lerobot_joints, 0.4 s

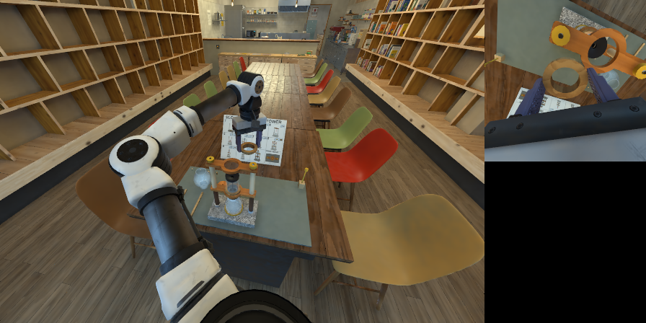R joints -54 105 80 85 75 100 112, 784 87 1105, 0 0 -100, -55 84 0, 69. Torso joints 672. Base. Head 10 40. Camera 254 15 1474, 76 14 -64, 18 -98 0
{"j1.pos": -53.7, "j2.pos": 105.3, "j3.pos": 80.3, "j4.pos": 85.4, "j5.pos": 75.5, "j6.pos": 100.3, "j7.pos": 112.4, "grip.pos": 62, "t1.pos": 672.4, "forward.pos": 0.0, "left.pos": 0.0, "turn_left.pos": 0.0, "pan.pos": 10.4, "tilt.pos": 39.8}

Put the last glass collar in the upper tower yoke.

{"j1.pos": -60.8, "j2.pos": 103.4, "j3.pos": 80.7, "j4.pos": 89.0, "j5.pos": 76.6, "j6.pos": 99.2, "j7.pos": 116.3, "grip.pos": 54, "t1.pos": 673.1, "forward.pos": 0.1, "left.pos": 0.1, "turn_left.pos": 0.0, "pan.pos": 10.2, "tilt.pos": 39.8}
